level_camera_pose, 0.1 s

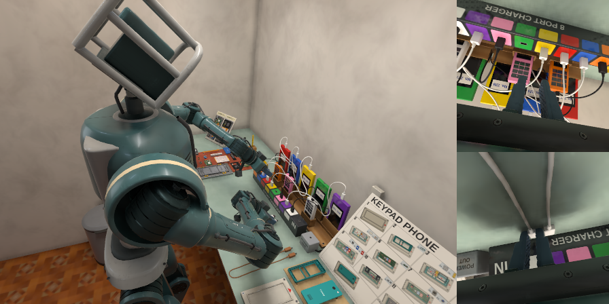R 204 769 753, 67 71 23, -33 1 94, 11. L 194 627 901, 67 71 23, -33 0 94, 22. Base. Camera 1584, 1 51 86, 100 -3 0
R551692438567571523467501594011 L548657475567571523467500594022 B500500500

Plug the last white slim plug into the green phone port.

R551692438567571523467501594000
